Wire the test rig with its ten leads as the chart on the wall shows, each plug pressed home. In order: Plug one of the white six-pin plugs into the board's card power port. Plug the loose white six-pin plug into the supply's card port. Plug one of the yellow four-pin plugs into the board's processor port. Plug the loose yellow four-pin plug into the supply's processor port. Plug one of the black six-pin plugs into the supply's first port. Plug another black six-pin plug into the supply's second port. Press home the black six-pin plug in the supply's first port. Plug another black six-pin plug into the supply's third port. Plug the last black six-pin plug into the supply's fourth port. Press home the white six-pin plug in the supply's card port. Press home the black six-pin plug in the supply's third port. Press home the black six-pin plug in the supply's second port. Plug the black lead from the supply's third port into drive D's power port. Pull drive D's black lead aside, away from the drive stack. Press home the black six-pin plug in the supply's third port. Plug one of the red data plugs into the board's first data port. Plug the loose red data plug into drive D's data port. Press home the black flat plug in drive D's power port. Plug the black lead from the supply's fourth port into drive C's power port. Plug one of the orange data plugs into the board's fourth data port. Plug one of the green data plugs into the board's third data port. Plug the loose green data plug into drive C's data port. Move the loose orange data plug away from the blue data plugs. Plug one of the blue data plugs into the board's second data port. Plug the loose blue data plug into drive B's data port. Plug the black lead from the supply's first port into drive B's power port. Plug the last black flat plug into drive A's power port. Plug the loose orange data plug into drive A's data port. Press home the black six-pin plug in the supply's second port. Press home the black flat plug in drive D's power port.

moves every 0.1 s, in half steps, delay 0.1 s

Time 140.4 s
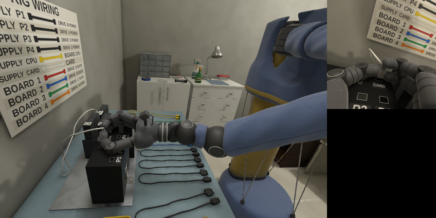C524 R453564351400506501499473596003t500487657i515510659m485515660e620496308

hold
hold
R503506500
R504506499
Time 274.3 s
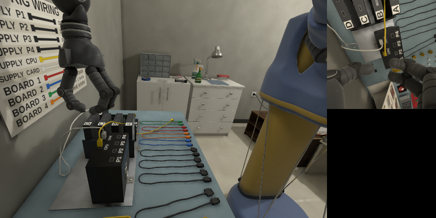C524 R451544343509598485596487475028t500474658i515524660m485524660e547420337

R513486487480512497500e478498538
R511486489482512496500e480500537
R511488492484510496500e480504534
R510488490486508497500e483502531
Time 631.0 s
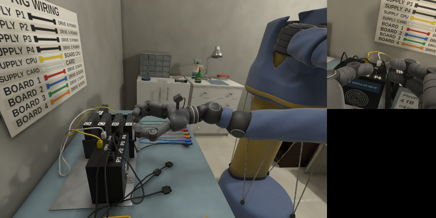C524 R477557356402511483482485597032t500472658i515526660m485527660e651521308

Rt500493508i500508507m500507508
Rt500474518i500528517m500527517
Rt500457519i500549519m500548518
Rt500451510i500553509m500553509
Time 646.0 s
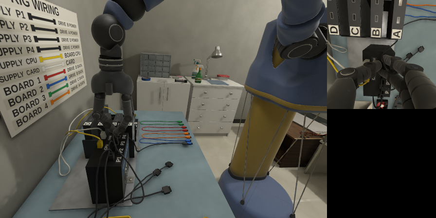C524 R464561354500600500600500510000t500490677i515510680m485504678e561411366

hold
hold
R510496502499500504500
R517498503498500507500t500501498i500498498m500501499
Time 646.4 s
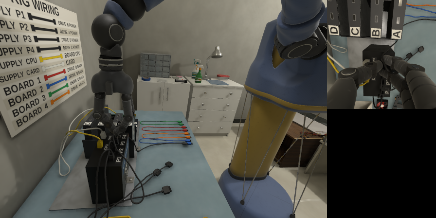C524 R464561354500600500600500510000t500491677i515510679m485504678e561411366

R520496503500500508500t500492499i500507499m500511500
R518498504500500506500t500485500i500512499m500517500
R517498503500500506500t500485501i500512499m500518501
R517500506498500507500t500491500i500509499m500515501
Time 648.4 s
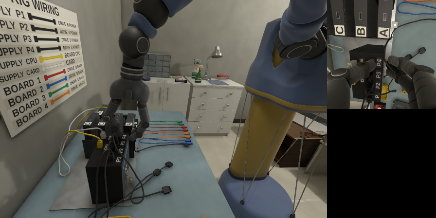C524 R472566355490599499599510510024t500475677i515523678m485521678e571410357

R501498501
R497500503m500508502
R494500503
R494500503
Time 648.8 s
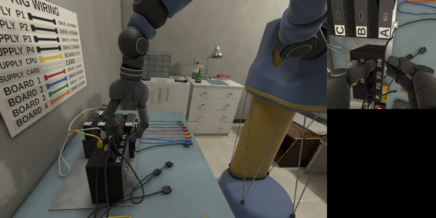C524 R471566355490599499599511510024t500476677i515523678m485522678e570410357

R494498503
R491498503500500497500m500508501
R490496501500500494500
R490496501
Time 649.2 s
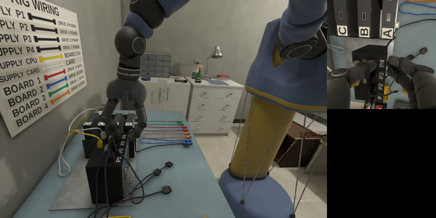C524 R469566354491600499599509510025t500476676i515523678m485524679e569411358

R493496501500500497500
R493494501500500494500t500498501m500501500
Ri500497500m500498500
Rt500499500m500496499
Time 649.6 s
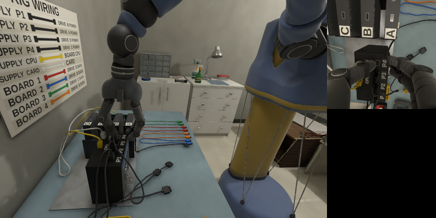C524 R468566354495600500599505510028t500476677i515521678m485531680e566412360

R499496501i500496499m500494498
Rm500493498
Ri500497499m500492498
Rt500501500m500491498
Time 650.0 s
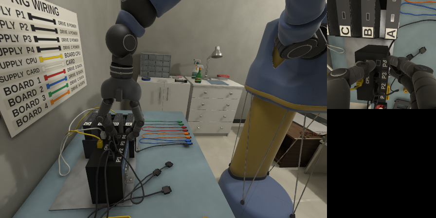C524 R468566354495600500599505510028t500475677i515522678m485530679e565412361

Rm500490498
Rm500489497
Ri500498499m500488497
hold
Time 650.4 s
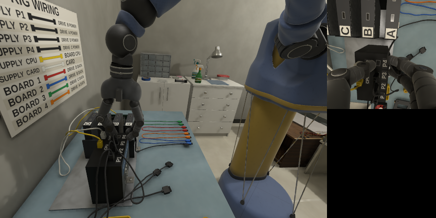C524 R468566354495600500599505510026t500476677i515522678m485528679e565412361

Rm500488496
Ri500499499m500487496
Rm500487496
hold
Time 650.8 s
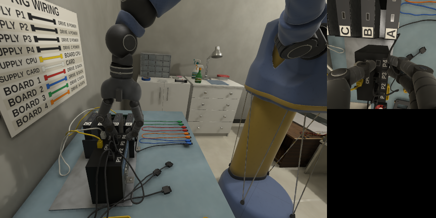C524 R468566354495600500599505510025t500476677i515522678m485525678e565412361

R501496501i500499499m500488497
R508492503
R523490506t500499500i500500499
R544488513500500497500i500502501
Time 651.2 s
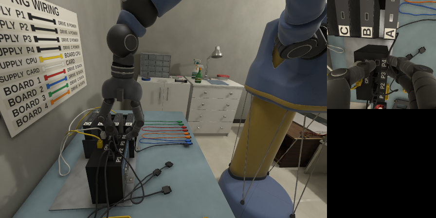C524 R469565354495600499599505510022t500476677i515518676m485522678e565411360

R562490521i500506502
R572498528500500494500i500508503m500494498e517484497
R576508535502500493500t500501500i500509503e510490499
R569530539i500511503m500495499
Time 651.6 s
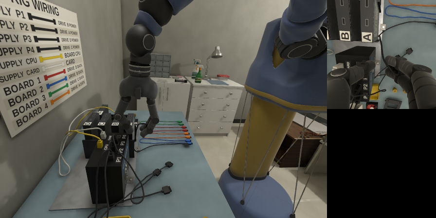C524 R482565359498600500600502510021t500475677i515517676m485520677e571406359

R560550539501500496500i500511503m500496499
R555562539i500512503
R552566539i500512502m500495498
R552566536i500512502
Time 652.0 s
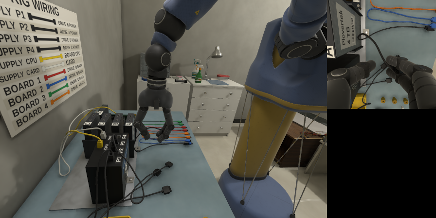C524 R495577367500600500600500510023t500476677i515520678m485522678e573408356

R549564533m500494498e476540490
R548562526i500511502e476538493
R544558522
R528546514
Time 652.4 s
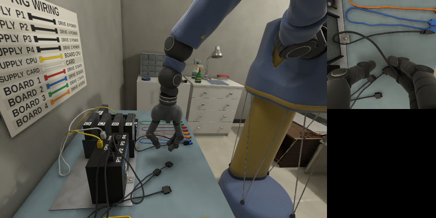C524 R505591373500600500600500510025t500476677i515522678m485524678e570415353

R513534507i500510502m500492498
R504516501m500491498
R501502501
Ri500510502
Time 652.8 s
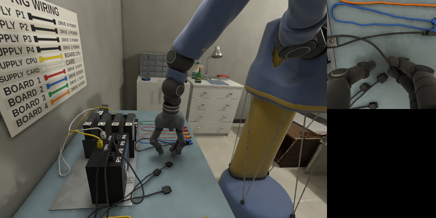C524 R507598374500600501600500510025t500476677i515523678m485525678e567420351

Rm500490497
hold
Ri500510502
Rm500490497
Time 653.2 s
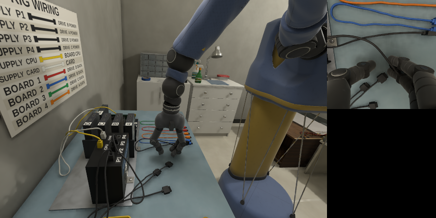C524 R507598374500600500600500510025t500476677i515523678m485524678e567420351

hold
Rt500501500i500500501m500499501
Rt500512502i500498502m500497504
Rt500537499i500495508m500499508
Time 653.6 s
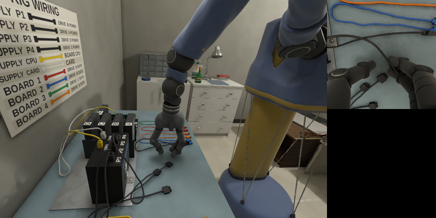C524 R507598374500600500600500510024t500477677i515522678m485525679e567420351

Rt500558488i500492510m500489508
Rt500556481i500493507m500487506
Ri500493502m500486502
Rt500524485i500491500
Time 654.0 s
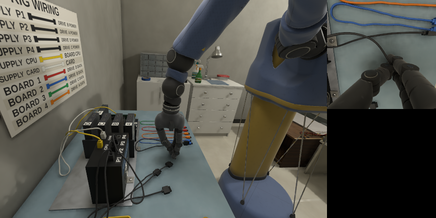C524 R507598374500600500600500510000t500524675i515524690m485526690e567420351

Rt500520486i500495499m500493499
Rt500512492i500486493m500485493
Rt500499498i500481477m500481477
Rt500484502i500485454m500483454
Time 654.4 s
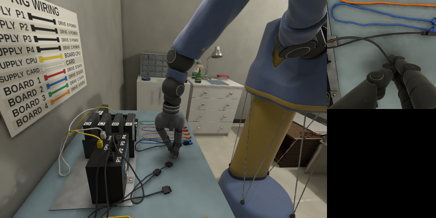C524 R507598374500600500600500510000t500526674i515525689m485526689e567420351

Rt500478503i500490447m500487447
Rt500476507i500491458
Rt500472513i500494478m500492476
Rt500474516i500493485m500494484
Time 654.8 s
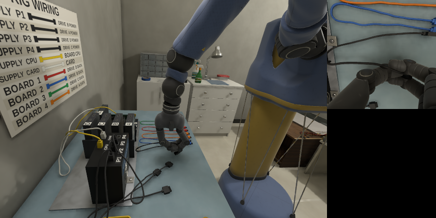C524 R507598374500600500600500510000t500532656i515522652m485522652e567420351

Rt500472520
hold
Rt500480516
Rt500470522i500497494m500497494
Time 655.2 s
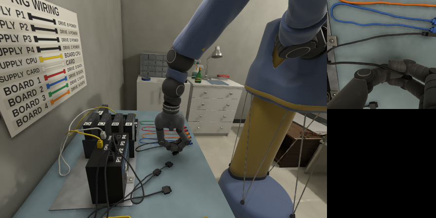C524 R507598374500600500600500510000t500531654i515521650m485521650e567420351

Rt500448529i500513516m500512516
Rt500411532i500544530m500544530
Rt500394524i500568525m500568525
Rt500392515i500571517m500571517
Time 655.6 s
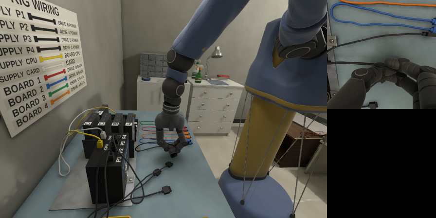C524 R507598374500600500600500510000t500512670i515517669m485518669e567420351

Rt500434494
Rt500474492i500516496m500516496
Rt500490496
hold
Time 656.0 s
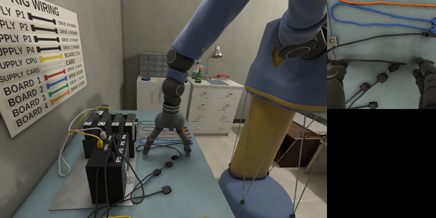C524 R507598374500600500600500510152t500411678i515588679m485588679e567420351

hold
hold
hold
hold
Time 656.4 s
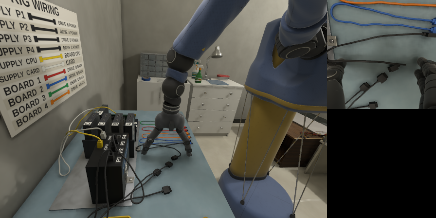C524 R507598374500600500600500510152t500408677i515591678m485590678e567420351

hold
R503480494499496501500t500507500i500493500m500493500
R504466490499492501500t500512500i500488500m500487500
R506466492500480500500t500511499i500488500m500488500
